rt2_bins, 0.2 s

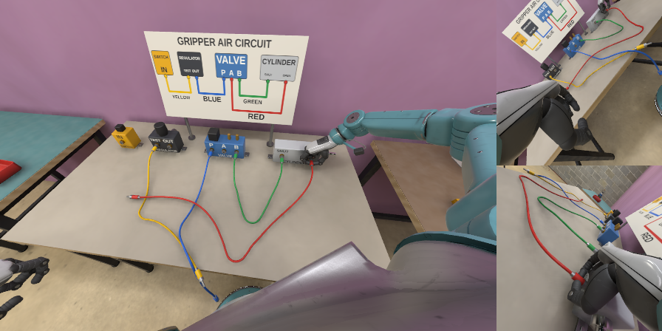R 443 -446 893, -4 2 -100, 51 86 0, 1, tips 20 35 106, 19 57 107, 7 45 62. L 328 372 979, 0 0 -100, -73 68 0, 9, tips 18 -30 106, 18 -65 107, 7 -43 74. Base. Head -23 49. Camera 123 -29 1407, 61 -26 -75, -39 -92 0

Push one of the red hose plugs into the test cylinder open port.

0 128 128 128 128 128 128 255 128 128 128 128 128 128 128 128 128 128 128 128 128 128 128 229 128 128 128 128 128 128 128 128 128 128 128 128 128 128
